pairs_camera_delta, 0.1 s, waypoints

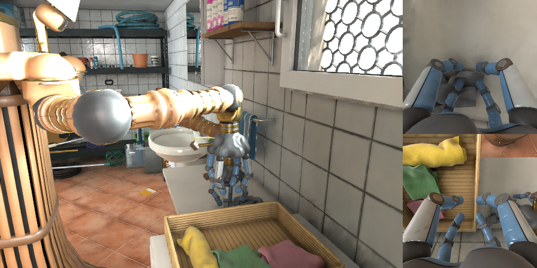R 86 166 930, 1 97 25, 51 -22 83, 48, tips 0 -34 179, 34 0 179, 0 34 179, -34 0 179. L 112 288 1209, 1 97 25, -98 -5 21, 48, tips 0 34 179, 34 0 179, 0 -34 179, -34 0 179. Base. Camera 611, -1 -97 -25

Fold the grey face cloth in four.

R: position x=+0 y=+0 z=+0 rotation rx=-0.3 ry=+0.1 rz=-0.2 grip=-1 index index_x=+0 index_y=+0 index_z=+0 middle middle_x=+1 middle_y=+0 middle_z=+0 ring ring_x=+0 ring_y=+0 ring_z=+0 | L: position x=+0 y=+6 z=+2 rotation rx=-0.2 ry=+0.0 rz=+0.0 grip=-1 thumb thumb_x=+0 thumb_y=+0 thumb_z=+0 index index_x=+0 index_y=+0 index_z=+0 middle middle_x=+0 middle_y=+0 middle_z=+0 ring ring_x=+0 ring_y=+0 ring_z=+0 | base forward=+0 left=+0 turn_left=+0.0
